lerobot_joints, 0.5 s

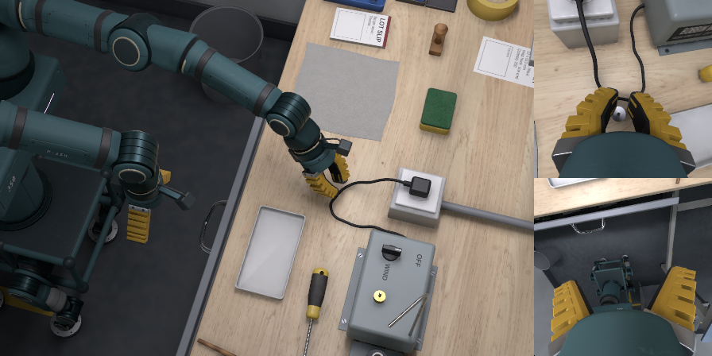R joints -13 24 -9 92 -18 67 12, 558 -198 205, 0 0 -100, 0 -100 0, 87. L joints -8 80 6 24 -22 44 -6, 860 22 53, 56 -20 -80, -33 -94 1, 16. Torso joints 93. Camera 964 -810 1638, -13 45 -88, 96 27 -1
{"right_j1.pos": -13.2, "right_j2.pos": 24.2, "right_j3.pos": -9.2, "right_j4.pos": 91.8, "right_j5.pos": -17.7, "right_j6.pos": 67.0, "right_j7.pos": 12.2, "right_grip.pos": 100, "left_j1.pos": -8.4, "left_j2.pos": 80.1, "left_j3.pos": 6.2, "left_j4.pos": 24.2, "left_j5.pos": -22.0, "left_j6.pos": 43.8, "left_j7.pos": -6.3, "left_grip.pos": 19, "t1.pos": 92.9}

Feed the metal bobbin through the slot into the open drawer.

{"right_j1.pos": -13.2, "right_j2.pos": 24.2, "right_j3.pos": -9.2, "right_j4.pos": 91.8, "right_j5.pos": -17.7, "right_j6.pos": 67.0, "right_j7.pos": 12.1, "right_grip.pos": 100, "left_j1.pos": -8.1, "left_j2.pos": 80.7, "left_j3.pos": 6.4, "left_j4.pos": 24.4, "left_j5.pos": -22.1, "left_j6.pos": 42.0, "left_j7.pos": -7.1, "left_grip.pos": 17, "t1.pos": 92.9}
